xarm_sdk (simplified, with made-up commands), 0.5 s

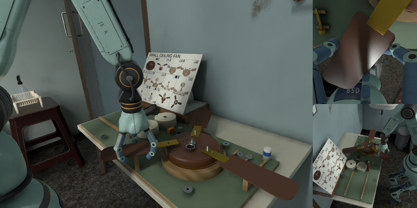R 272 -117 848, 1 5 -100, -65 -76 -5, 80, tips 0 -59 146, 34 22 146, -37 24 146. Base. Camera -80 -509 1198, 72 60 -35, 62 -78 -8
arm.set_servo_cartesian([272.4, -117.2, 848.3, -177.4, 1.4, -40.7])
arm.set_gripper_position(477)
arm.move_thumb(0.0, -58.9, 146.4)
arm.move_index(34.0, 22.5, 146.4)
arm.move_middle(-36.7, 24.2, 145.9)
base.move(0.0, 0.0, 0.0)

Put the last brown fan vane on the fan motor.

arm.set_servo_cartesian([272.2, -117.2, 843.6, -177.2, 2.1, -40.2])
arm.set_gripper_position(386)
arm.move_thumb(0.0, -51.6, 146.5)
arm.move_index(32.6, 18.7, 146.1)
arm.move_middle(-34.7, 20.1, 145.6)
